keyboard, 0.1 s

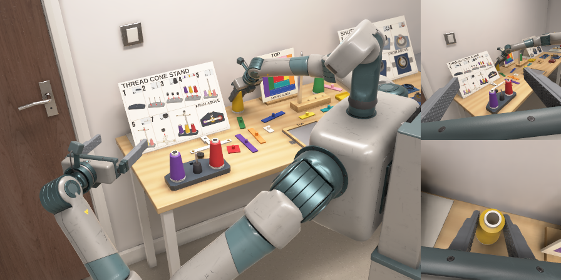R 58 953 1910, -34 76 55, 85 0 53, 46. L -278 625 1025, 32 10 94, 95 -3 -32, 128. Base. Camera 1019, -3 52 85, 100 6 0

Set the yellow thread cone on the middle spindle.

R> w1 x10
